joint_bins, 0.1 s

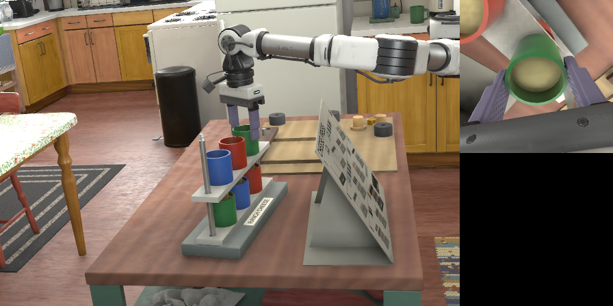R joints -68 101 85 87 79 96 109, 753 224 1050, 0 0 -100, 78 -63 0, 61. Torso joints 679. Base. Camera 447 1695 1501, 22 -92 -31, -98 -20 -10

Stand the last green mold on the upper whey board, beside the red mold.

128 128 128 128 128 128 128 166 128 128 128 128
